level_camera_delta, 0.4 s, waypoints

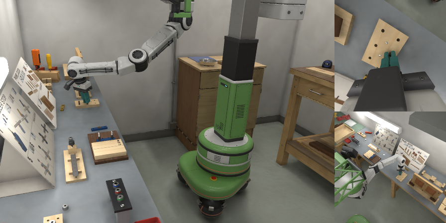R -438 583 1541, 13 97 22, 87 0 -49, 7. Base. Camera 622, 1 38 92, 100 -4 0

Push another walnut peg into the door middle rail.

R500485501500500501493 B500500500
